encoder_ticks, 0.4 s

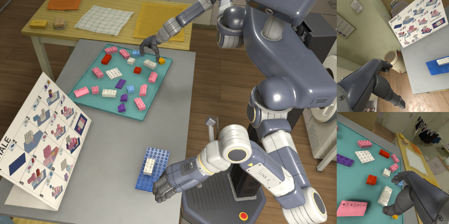R joints 93 100 -112 117 48 -56 85, 388 -445 80, 0 0 -100, 74 -67 0, 75, tips 15 1 124, 23 92 125, 7 91 125, -10 40 66, -21 39 60. L joints 89 81 -48 108 84 -96 13, 390 404 281, 0 0 -100, -100 0 0, 96, tips 15 12 123, 21 -106 124, 4 -106 125, -13 -107 122, -28 -104 102. Torso joints 549. Base. Camera 508 794 1034, -13 -66 -74, -99 13 5
3106,3185,776,3380,2598,1411,3013,75,15,1,124,23,92,125,7,91,125,-10,40,66,-21,39,60,3065,2969,1497,3280,3005,951,2194,96,15,12,123,21,-106,124,4,-106,125,-13,-107,122,-28,-104,102,549,0,0,2048

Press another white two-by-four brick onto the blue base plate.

3110,3158,756,3357,2570,1422,3011,75,15,1,124,23,93,125,7,92,125,-10,40,66,-21,39,60,3065,2969,1496,3281,3005,951,2194,96,15,12,123,21,-106,124,4,-106,125,-13,-107,122,-28,-104,102,549,0,0,2048
